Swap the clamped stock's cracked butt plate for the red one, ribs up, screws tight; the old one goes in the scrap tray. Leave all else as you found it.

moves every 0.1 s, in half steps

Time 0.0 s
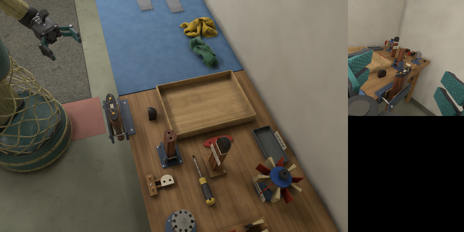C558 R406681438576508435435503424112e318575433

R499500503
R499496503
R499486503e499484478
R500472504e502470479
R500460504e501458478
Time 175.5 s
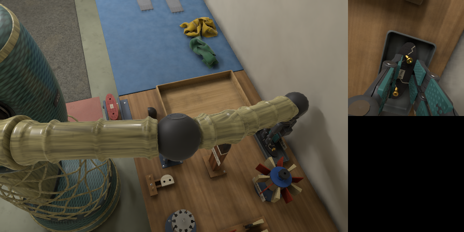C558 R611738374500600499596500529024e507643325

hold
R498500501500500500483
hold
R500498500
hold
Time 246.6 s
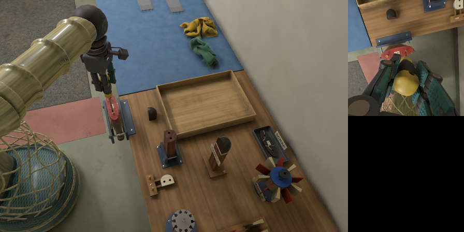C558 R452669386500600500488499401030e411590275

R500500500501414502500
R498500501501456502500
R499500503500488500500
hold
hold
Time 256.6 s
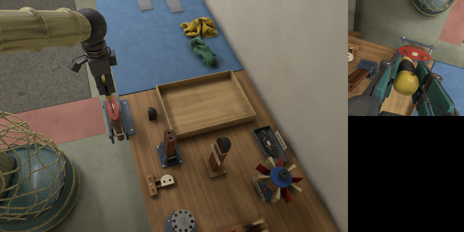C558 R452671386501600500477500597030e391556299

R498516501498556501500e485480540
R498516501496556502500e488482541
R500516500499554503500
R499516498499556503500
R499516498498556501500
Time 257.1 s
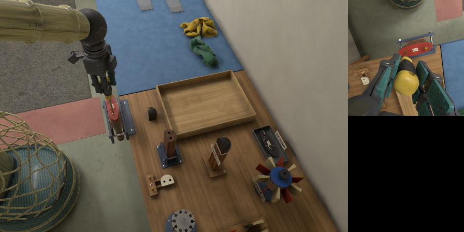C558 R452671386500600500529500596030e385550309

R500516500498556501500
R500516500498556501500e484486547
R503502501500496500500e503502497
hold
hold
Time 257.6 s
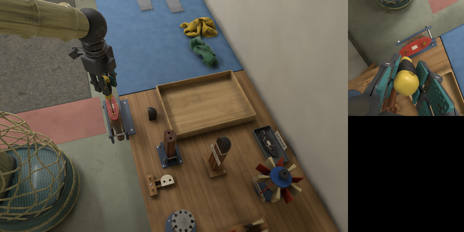C558 R452671386500600500545500589030e383547313

hold
hold
R501508502
R502512499498502501500
R501514497500512500500
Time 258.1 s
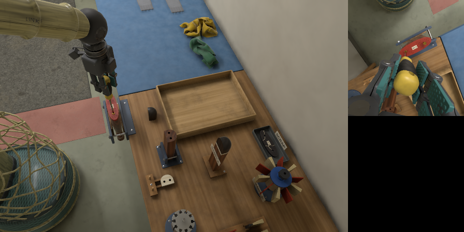C558 R452671386500600500546500589030e383547313

R500514500499522498500
R500514500497524499500
R500514500497520499500
hold
R501514497500508500500
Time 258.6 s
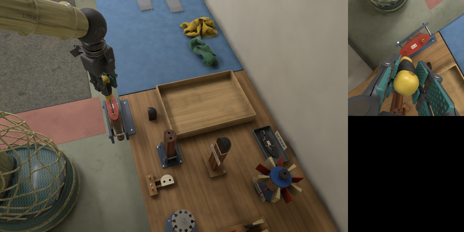C558 R452671386501600500558500582030e380545317

hold
hold
R500502500498498501500
R500488500498490501500
R500470500
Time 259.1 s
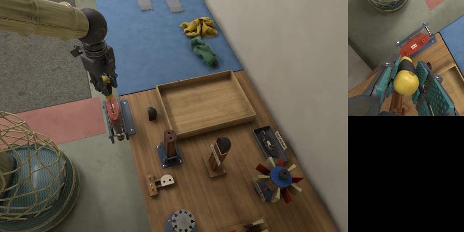C558 R452671386500600500556500583030e380546316

R498460501499488498500e492496482
R497474508500450500500e516514458
R497494512499406503500e541536440
R499504516499388503500e552548436
R496504520501384502500e554550440
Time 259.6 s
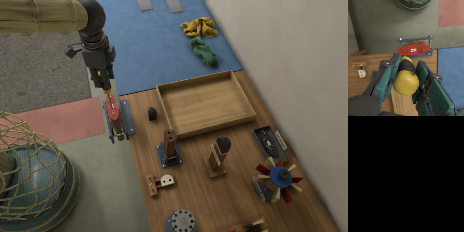C558 R451666388500600499499501600030e386551305

R491500524501384502500e553552447
R491500524500384500500e551554457
R494502525500384500500e550556464
R494502525501384502500e548556469
R492500526499382503500e546556477
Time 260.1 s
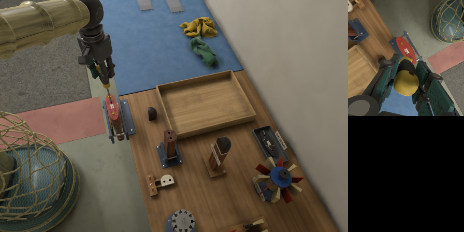C558 R449666394500600499410501544030e400566293

R492500526499384503500e544556482
R492500526501386502500e542554485
R493500523501388502500e538552487
R492500521500388500500e535550490
R493502519500388500500e534550493
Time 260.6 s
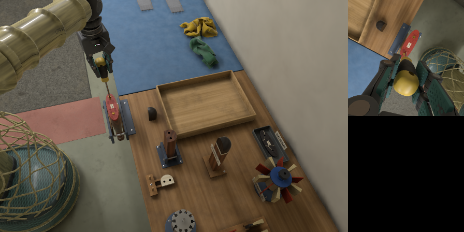C558 R447666401501600499419500441030e411580290

R494504516498390501500e532550492
R496506511499390503500e530550493
R498506505499390503500e526550490
R499502503501392502500
R498500501500418500500e517534490
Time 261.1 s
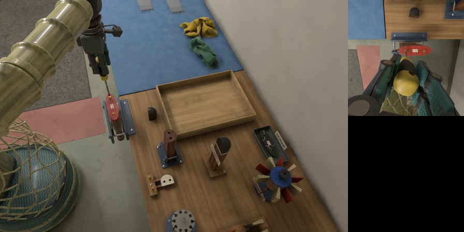C558 R447667403500600499500499400030e418593288

R498500501500460500500
hold
hold
R500498500
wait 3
R500498500
hold
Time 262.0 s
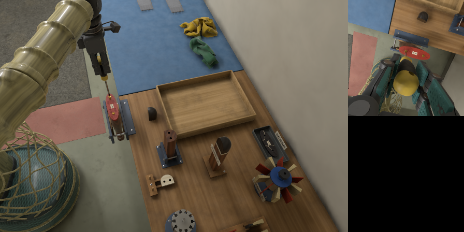C558 R447667403500600500527499404030e420596287

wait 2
R500502500
R498506501
R498512501
R500514500500508500500
R500510500500546500500
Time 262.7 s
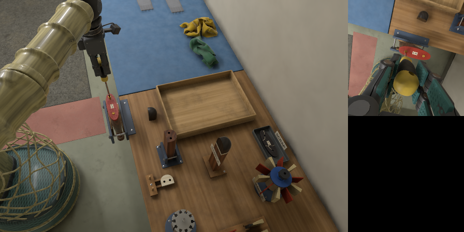C558 R447668403500600500525500403030e420596287

R500510500502586499500e485472507
R498510501500604500500e483466510
R500512500500608500500e481460515
R501512502500608500500e477456517
R499512503500610500500e477456522
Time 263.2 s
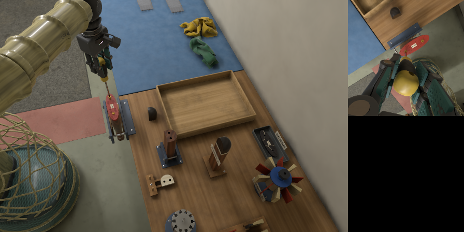C558 R447668403500600500438500421030e414585290

R499512503500610500500e475454522
R500512500500612500500e472450526
R500512500500614500500e468448530
R500512500499614498500e466446535
R500512500497614499500e465446543
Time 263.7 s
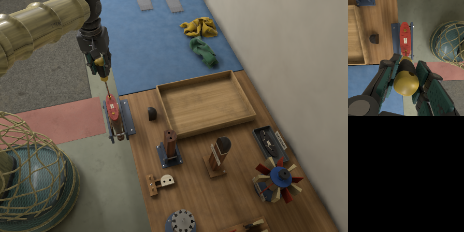C558 R446668403500600501401500515030e406571296

R500512500498618501500e459442550
R499512498498620501500e455442556
R497512499498620501500e454442563
R497514499498620501500e452444568
R497514499499620503500e448448574
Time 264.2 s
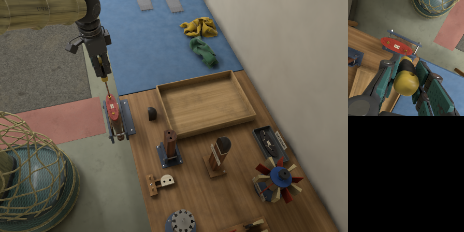C558 R446668403501600501469499595030e393555310

R497514499499620503500e446454580
R500514500496620502500e447458586
R500514500496620502500e447462590
R502514499498620501500e443466596
R501514497498620501500e439472603
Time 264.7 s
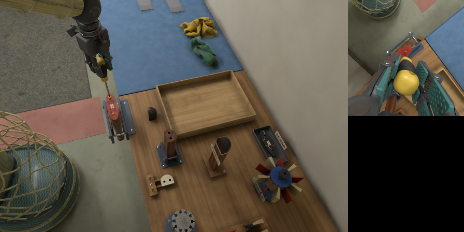C558 R446668403500600502572499569030e377543330

R499514498496620500500e440478609
R499514498494606501500e449488600
R499514498496562502500
hold
hold
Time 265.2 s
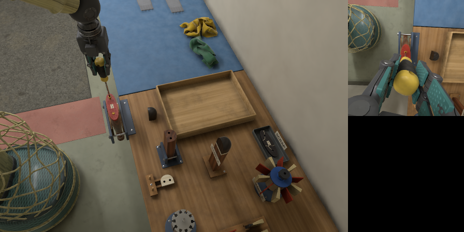C558 R446668403501600501600499505030e366540347

hold
R500500500
R500488500496492502500
R499486498496450502500
R499492498499406503500e547512426
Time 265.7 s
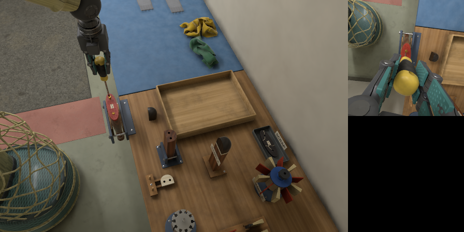C558 R446667403501600499598500521030e367540344

R500500500501386502500e565522407
R503502501501382502500
R501500502501382502500e565536411
R499500503501384502500
R500500500500384500500e561548422
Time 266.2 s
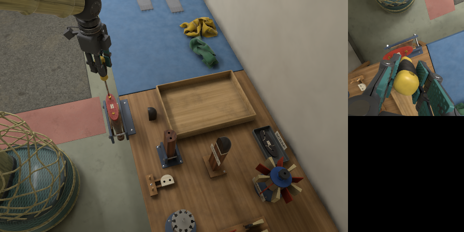C558 R446667403500600500526500597030e384548320

R500500500500382500500
R501500502501382502500
R501500502501382502500e558560438
R501502502500382500500
R500502500500382500500e550562451
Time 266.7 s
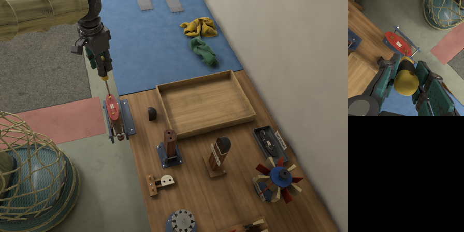C558 R447667403500600500424500565030e399563303

R498500501499384503500
R500500500499386503500e542560463
R501502502500388500500
R501502502500388500500e536556473
R498500501500388500500
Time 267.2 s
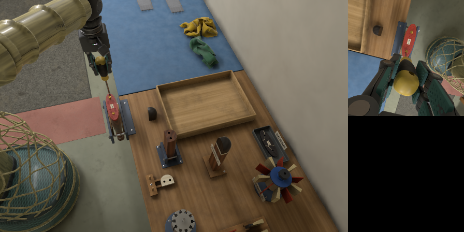C558 R447667403500600500407500464030e410579293

R498500501501390502500e532554479
R501500502501392502500
R501500502500394500500e526550486
R498500501500394500500
R498500501498392501500e522544490
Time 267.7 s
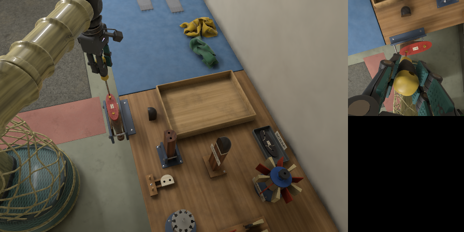C558 R447667403500600500473500404030e418592288

R500500500500406500500
R500500500500446500500
R498500501
hold
hold
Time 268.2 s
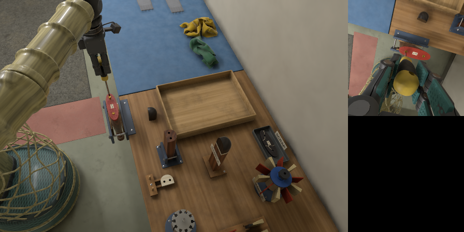C558 R447667403500600500527500404030e420597287

hold
R499502498
R499504498e503508497
R500510500e505512498
R500514500500506500500
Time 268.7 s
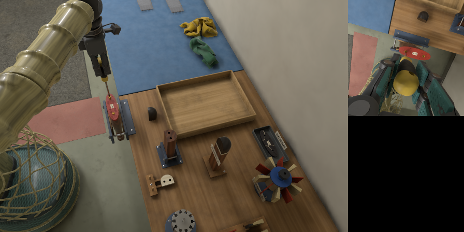C558 R447668403500600500526500404030e421598286

R500510500500544500500
R498510501500586500500e487468510
R499510503500606500500e484464514
R499512503500608500500e481460515
R498512501500608500500e479458516
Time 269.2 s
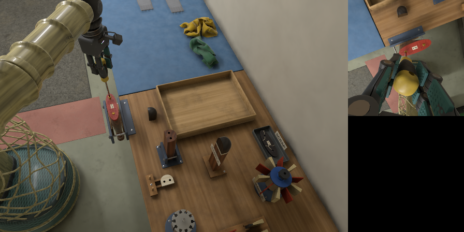C558 R447669403500600500455500411030e417589289

R498512501500608500500e477456517
R499512503500610500500e476454520
R501512502500610500500e474454525
R500512500500610500500e470452527
R500512500499612498500e468448530
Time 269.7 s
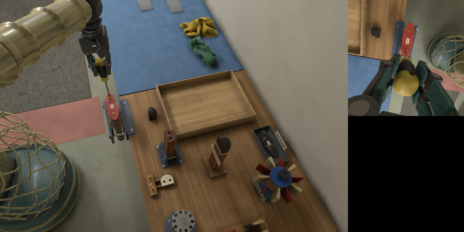C558 R447669403500600500400500492030e409576294

R500512500499614498500e466446537
R500512500498614501500e463444543
R500512500498614501500e459442550
R497512499498616501500e455442556
R496512500498620501500e453444561
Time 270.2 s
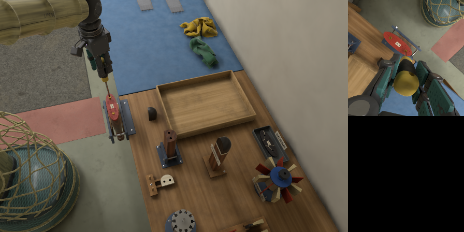C558 R447669403501600501436500577030e398561305

R496514500498620501500e450448569
R498514501499620503500e450450573
R500514500499620503500e448454579
R500514500498620501500e447458586
R500514500498620501500e444462589
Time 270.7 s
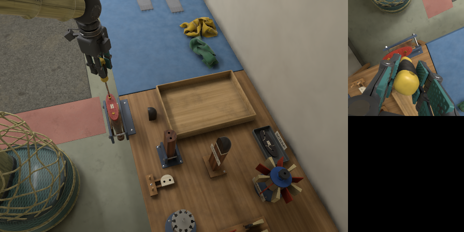C558 R446669403500600501541499591030e383547323

R499514498498622501500e441468597
R501514497496622502500e441474602
R501514497496612502500e446482599
R501514497496570502500e468492570
R499512498496526502500e491502533
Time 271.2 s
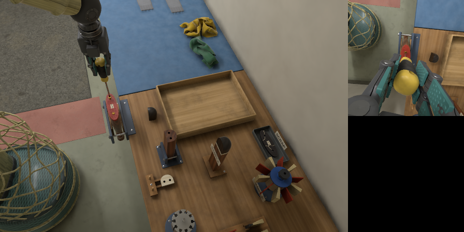C558 R446669404501600502600499507030e368540344

Re502504514
hold
R499510498496500502500
R497500499
R499490498496492502500
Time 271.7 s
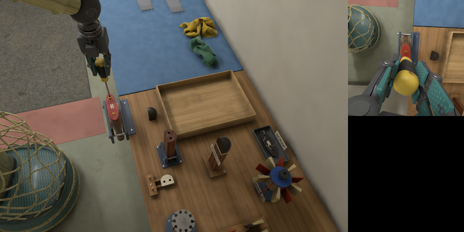C558 R446669403501600501600499504030e367540345

R499488498497450503500e525506458
R500492500499406503500e551516419
R504498498501386502500e561524406
R502502499501382502500
R499500503501382502500e564538414
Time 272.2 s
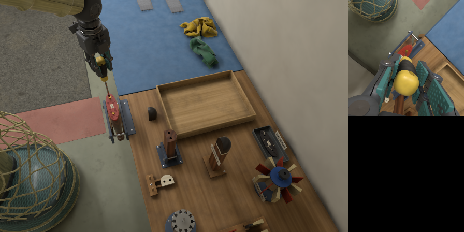C558 R446667403500600500565500576030e379545327

R499500503500382500500
R502500499500382500500e561550422
R500502500501382502500
R500502500501382502500e558558434
R500500500501382502500
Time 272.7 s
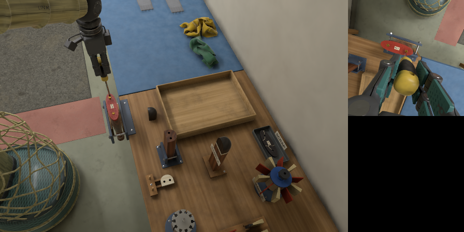C558 R447667403500600500460500591030e396558307

R500500500500386500500e549560449
R501500502500388500500
R501502502498388501500e542558463
R499500503498388501500
R500500500501388502500e536556468
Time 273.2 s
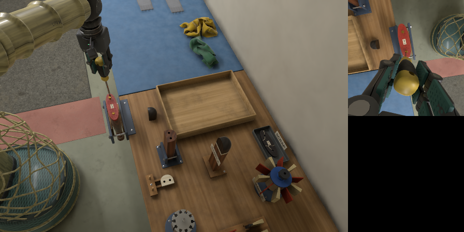C558 R447667403501600499400501508030e407574295

R500500500501390502500e535556471
R500502500500392500500e533556476
R500502500498392501500
R498500501498392501500e526548484
R499498503500394500500
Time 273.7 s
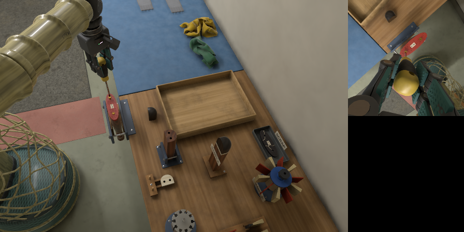C558 R447668402500600499434500425030e416588289

R500500500501394502500e522546486
R500500500499392503500e523548487
R500502500500400500500
R499500503500438500500
R498498501500478500500e506512499
